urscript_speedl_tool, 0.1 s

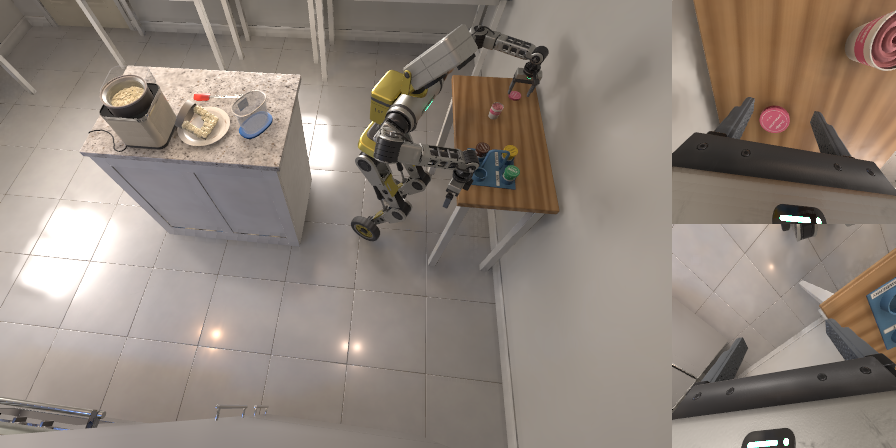R 415 1192 742, 0 100 0, 56 0 83, 110. L 864 1289 1387, 0 100 0, -97 0 24, 80. Base. Camera 2204, -3 89 46, 100 4 0

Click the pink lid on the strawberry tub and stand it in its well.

speedl(in_tool([0.000, 0.000, 0.000, 0.00, 0.00, 0.00]), a=5) # right
rq_move(0) # right
speedl(in_tool([-0.167, -0.027, 0.017, 0.00, 0.00, 0.00]), a=5) # left
rq_move(71) # left
set_base([0.000, 0.000, 0.00])
